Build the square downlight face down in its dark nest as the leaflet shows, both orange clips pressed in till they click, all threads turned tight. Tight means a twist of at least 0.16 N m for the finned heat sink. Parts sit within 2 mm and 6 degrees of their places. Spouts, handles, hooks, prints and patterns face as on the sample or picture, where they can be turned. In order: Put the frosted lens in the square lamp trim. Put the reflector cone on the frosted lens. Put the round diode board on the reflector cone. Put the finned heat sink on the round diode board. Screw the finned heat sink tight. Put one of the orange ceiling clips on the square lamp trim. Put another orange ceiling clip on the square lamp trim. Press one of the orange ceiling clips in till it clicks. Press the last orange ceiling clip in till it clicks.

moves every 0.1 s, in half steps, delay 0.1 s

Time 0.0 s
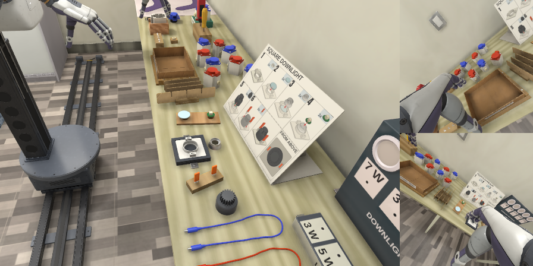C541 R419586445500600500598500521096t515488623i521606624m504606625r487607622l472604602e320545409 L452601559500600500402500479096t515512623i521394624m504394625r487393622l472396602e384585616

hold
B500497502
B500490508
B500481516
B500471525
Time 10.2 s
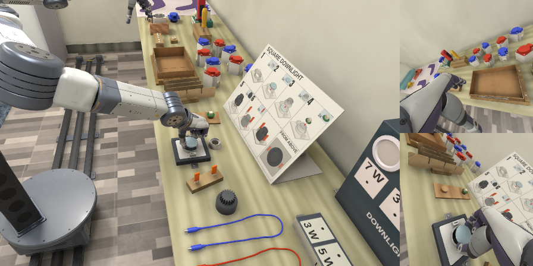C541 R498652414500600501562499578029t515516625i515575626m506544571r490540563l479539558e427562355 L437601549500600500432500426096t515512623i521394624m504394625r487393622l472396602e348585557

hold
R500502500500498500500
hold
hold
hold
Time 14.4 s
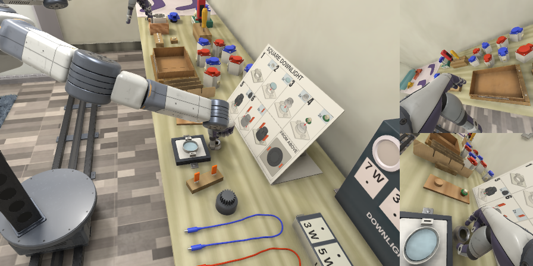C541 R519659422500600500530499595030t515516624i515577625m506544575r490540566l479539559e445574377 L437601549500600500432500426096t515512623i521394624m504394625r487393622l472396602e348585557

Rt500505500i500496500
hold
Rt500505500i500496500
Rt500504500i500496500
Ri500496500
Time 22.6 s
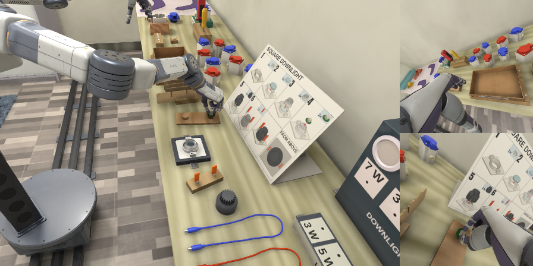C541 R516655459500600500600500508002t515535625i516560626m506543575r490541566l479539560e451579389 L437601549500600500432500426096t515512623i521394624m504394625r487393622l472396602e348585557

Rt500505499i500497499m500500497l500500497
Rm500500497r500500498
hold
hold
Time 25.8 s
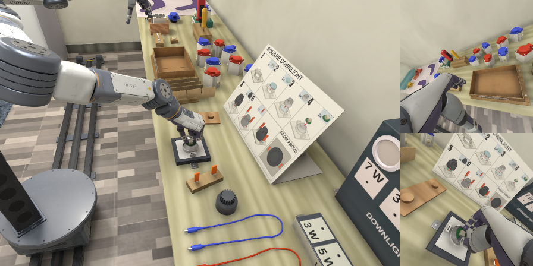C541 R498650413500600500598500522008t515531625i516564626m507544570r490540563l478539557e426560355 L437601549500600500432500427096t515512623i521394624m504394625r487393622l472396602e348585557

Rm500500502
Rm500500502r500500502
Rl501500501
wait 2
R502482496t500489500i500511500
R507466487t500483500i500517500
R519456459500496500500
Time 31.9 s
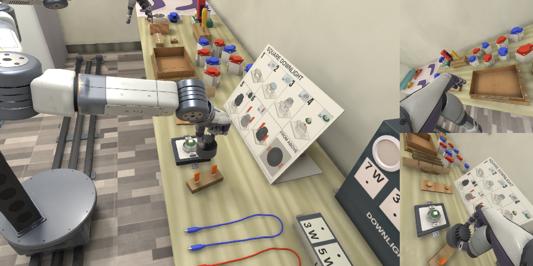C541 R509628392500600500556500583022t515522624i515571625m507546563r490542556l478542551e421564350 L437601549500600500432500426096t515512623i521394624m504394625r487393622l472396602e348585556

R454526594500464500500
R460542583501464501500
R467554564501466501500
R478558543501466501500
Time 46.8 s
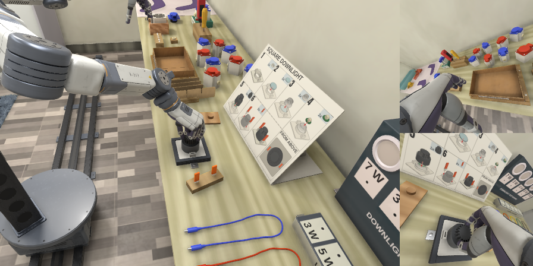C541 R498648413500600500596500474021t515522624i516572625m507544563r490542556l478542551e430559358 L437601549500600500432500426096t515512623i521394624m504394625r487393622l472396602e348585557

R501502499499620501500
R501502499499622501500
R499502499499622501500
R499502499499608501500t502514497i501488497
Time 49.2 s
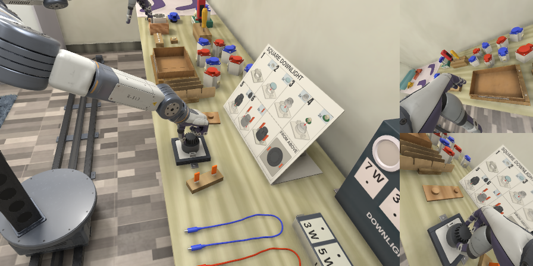C541 R498647413500600500572500570028t515517624i515577625m507544574r490540566l479539559e427553356 L437601549500600500432500426096t515512623i521394624m504394625r487393622l472396602e348585557

R499500501500458500500
R499500501500442500500
R499500501500428500500
R501500501500416500500
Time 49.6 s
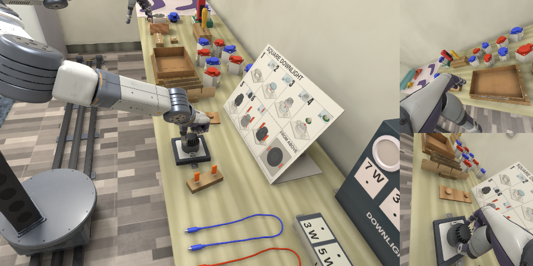C541 R498648413500600500545500589028t515517624i515577625m507544574r490540566l479539559e427559355 L437601549500600500432500427096t515512623i521394624m504394625r487393622l472396602e348585557

R501502501500402500500
R501500501500396500500t500505500i500496500
R499500501500412500500
R499500501500438500500t500505500i500496500
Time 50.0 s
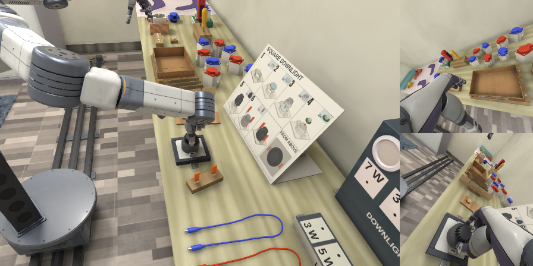C541 R498647413501600501481499598025t515519624i515575625m507544574r490540566l479539559e435566363 L437601549500600500432500426096t515512623i521394624m504394625r487393622l472396602e348585557

R499500499499470501500t499500500i500499500
R499500499t500506499i501494499
Rt500514497i501486497m500500497r500500498l500500498
Rt501522495i502479495r500500497
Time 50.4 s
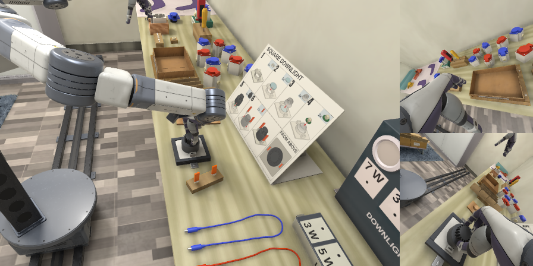C541 R498647414500600501462499593023t516521624i515574625m507544574r490540566l479539559e440569368 L437601549500600500432500426096t515512623i521394624m504394625r487393622l472396602e348585557

Rm500500497l501500497
R500502500500512500500t501521495i503479495m500500497r500500497
R500504500500528500500m500500497r500500497l501500498
R500504500500558500500m500500497l500500498
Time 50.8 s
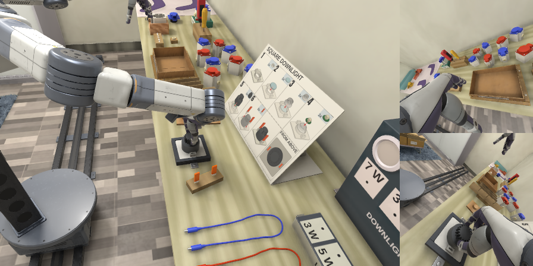C541 R498648414500600500467500594021t515522624i515572625m507544570r491540562l479540556e440569368 L437601549500600500432500427096t515512623i521394624m504394625r487393622l472396602e348585557

R501504499500590500500m500500497r500500497l500500498
R500504497500602500500
R500504497500598500500m500500497r499501497l500500498
R500504497499588499500
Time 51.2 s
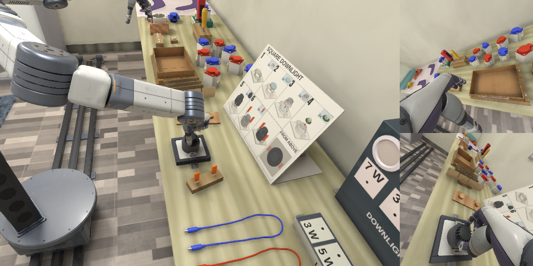C541 R498648414500600500523500597021t514522624i516572625m507544566r491540559l479540554e432563359 L437601549500600500432500427096t515512623i521394624m504394625r487393622l472396602e348585557

R501504499500570497500
R501504499501550499500t504521495m500501498r500501499l500501499
R501504499500540500500e497482500
R501504499500538500500
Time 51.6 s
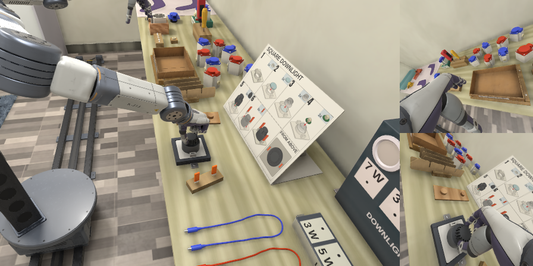C541 R498648414500600500563500578021t515522624i516572625m507544563r490541557l478540552e427556356 L437601549500600500432500426096t515512623i521394624m504394625r487393622l472396602e348585557

R500504497500538500500r500501499l500501499
R499504499500536500500
R499504499500536500500
R499504499500540500500t502521494r499502499
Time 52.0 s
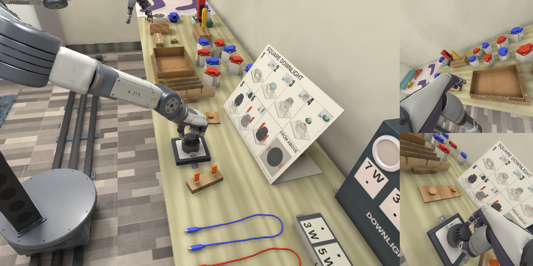C541 R498648413500600500580500560021t515522624i516572625m507545563r490542556l478541551e427552357 L437601549500600500432500426096t515512623i521394624m504394625r487393622l472396602e348585557

R500504500500544500500
R501504499500544500500
R501504499500544500500
R501504499500546500500
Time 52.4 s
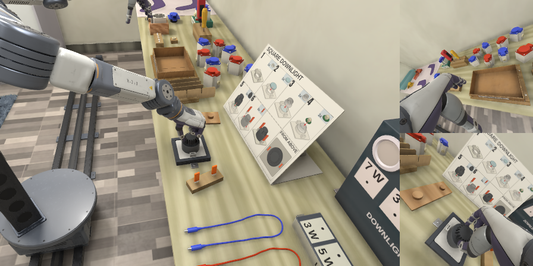C541 R498648413501600500594499535021t515522624i516572625m507545563r489543556l478542551e427552356 L437601549500600500432500427096t515512623i521394624m504394625r487393622l472396602e348585557

R501504499499568501500
R501504499499596501500
R501504499500614500500
R501504499499618499500
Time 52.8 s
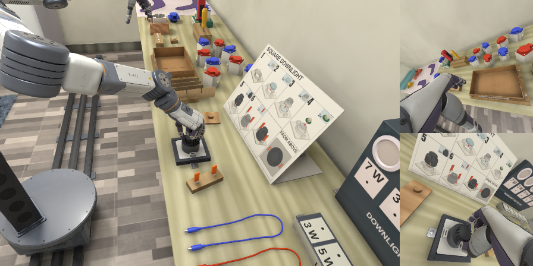C541 R498648413500600500599500483021t515522624i516572625m507545563r489543556l478542551e430557358 L437601549500600500432500426096t515512623i521394624m504394625r487393622l472396602e348585557

R500504497499620501500
R500504497499622501500
R500504497499622501500
R499504499499620501500t503519496i501483496
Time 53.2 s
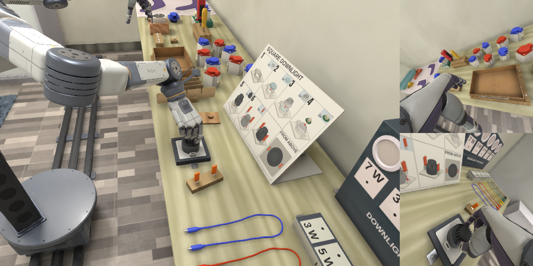C541 R498648413501600501556500417022t515521624i516571625m507545563r489543556l478542551e439569367 L437601549500600500432500426096t515512623i521394624m504394625r487393622l472396602e348585557

R499504499499592501500t501508499i500493499e533532554
R499502499499550501500t500499500i500501500
R499502499499486501500t500498500i501503500
R499502499499426501500t500497500i501504500
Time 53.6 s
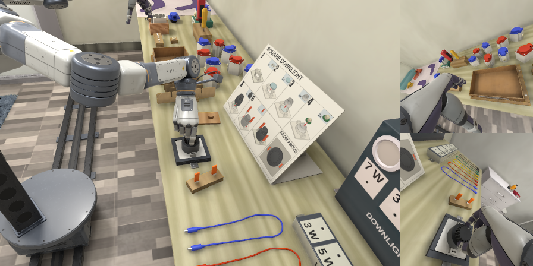C541 R498648413500600500508500400024t515520624i515573625m507545563r489543556l478542551e446576378 L437601549500600500432500427096t515512623i521394624m504394625r487393622l472396602e348585557

R499500499500392500500
R499498499500380500500i500501500
R500498500500380500500t500499500m500499504r500499502l500499501
R501498501500378500500i499500500m500499506l500500503
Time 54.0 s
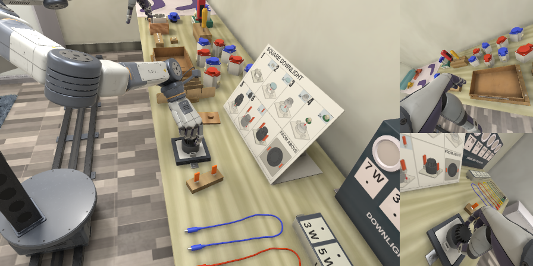C541 R498648413500600499572500430028t515517624i516576625m507545563r489543556l478542551e440569368 L437601549500600500432500427096t515512623i521394624m504394625r487393622l472396602e348585557

R501498501500378500500i499501500m500499507r500498506l500499503
R500498500503380500500m500500506r500499503l501497504
R499498499503400500500m500500505r500498506l501498505
R499498499501424499500r500499505l501500503
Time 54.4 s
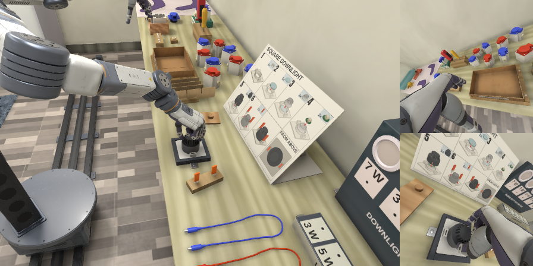C541 R498648413500600499600500505028t515517624i515576625m507544571r490541561l478539555e429558357 L437601549500600500432500427096t515512623i521394624m504394625r487393622l472396602e348585557

R501500501501440499500l501501503
R501500501503444500500m499500501l501500502
R501500499501450501500r500500501
R501498499500456500500m500500501
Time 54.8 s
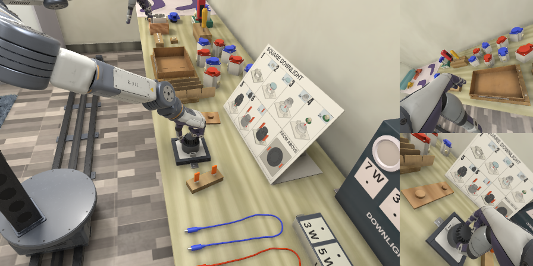C541 R498648413500600500589500546028t515517624i515577625m506544574r490540565l479539559e427552356 L437601549500600500432500426096t515512623i521394624m504394625r487393622l472396602e348585557

R501498499500462497500
R503498500500466497500
R501500499500466500500
R499500501500466500500
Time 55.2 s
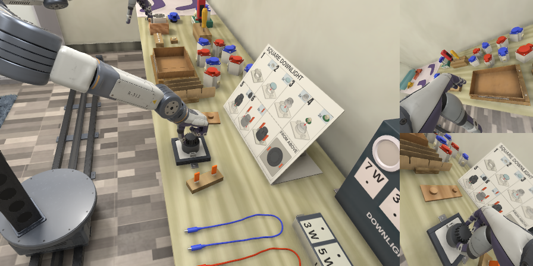C541 R498648413501600500575500567028t515517624i515577625m506544574r490540566l479539559e428551357 L437601549500600500432500427096t515512623i521394624m504394625r487393622l472396602e348585557

R499502501500464500500
R499502501500456500500
R499500501499440501500
R500500503500428500500
